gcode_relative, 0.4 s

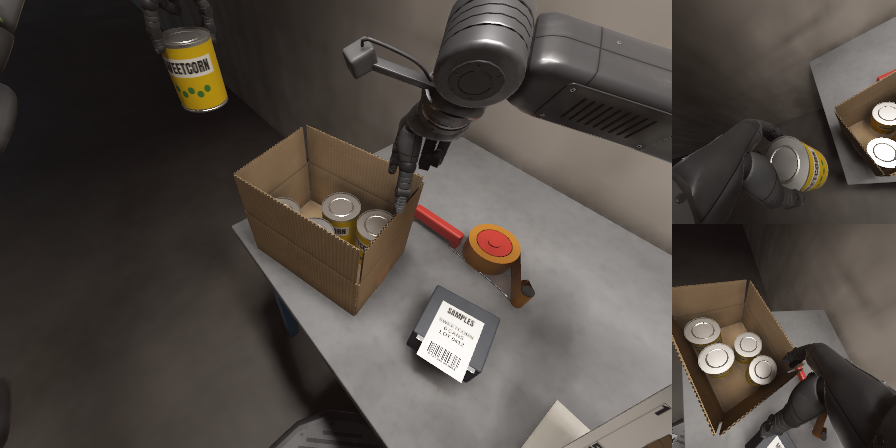R 445 -55 285, -22 12 -97, 97 -5 -22, 92, tips 15 -7 125, 23 100 126, 6 100 126, -10 40 64, -21 39 59. L 631 307 407, -12 6 -99, -88 45 14, 79, tips 15 -2 125, 23 -95 126, 6 -96 126, -10 -43 56, -22 -42 51. Base. Head 5 47. Camera 102 8 597, 63 6 -77, 9 -100 0

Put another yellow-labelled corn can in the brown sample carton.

T1 G91 G1 X-31.5 Y-110.3 Z5.2 A3.8 B4.2 C-9.8 S91.9
T1 M100 (ring) 0.0 -0.1 1.3
T2 G91 G1 X-20.3 Y-29.6 Z9.3 A0.0 B0.1 C-4.9 S64.0
